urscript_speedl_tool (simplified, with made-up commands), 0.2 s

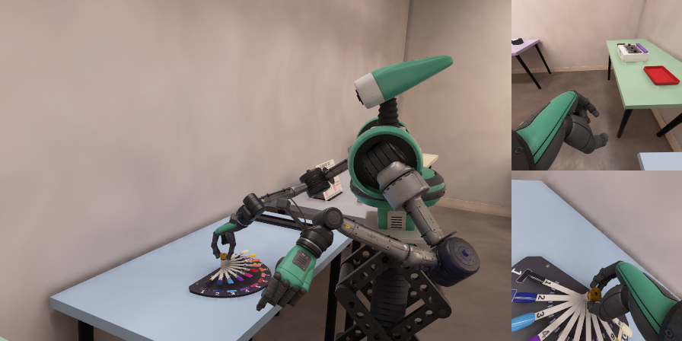R -87 603 1445, 0 100 -1, -88 1 47, 23, tips 14 27 125, 25 65 126, 6 66 125, -10 42 56, -22 42 51. L 36 458 866, -52 84 13, 22 -2 98, 21, tips 15 -22 124, 15 -72 125, 7 -44 74, -9 -40 66, -21 -39 60. Base. Camera 677, 1 20 98, 100 -4 0

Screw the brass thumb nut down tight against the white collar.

right: speedl(in_tool([0.002, -0.004, 0.000, 0.02, -0.03, -2.14]), a=5)
right: rq_move(184)
right: set_thumb([-0.002, -0.012, 0.001])
right: set_index([-0.001, 0.009, 0.000])
right: set_middle([0.001, 0.008, 0.001])
right: set_ring([0.000, 0.000, 0.000])
right: set_little([0.000, 0.000, 0.000])
left: speedl(in_tool([0.000, 0.000, 0.000, 0.00, 0.00, 0.00]), a=5)
left: rq_move(198)
left: set_thumb([0.000, 0.000, 0.000])
left: set_index([0.000, 0.000, 0.000])
left: set_middle([0.000, 0.000, 0.000])
left: set_ring([0.000, 0.000, 0.000])
left: set_little([0.000, 0.000, 0.000])
set_base([0.000, 0.000, 0.00])
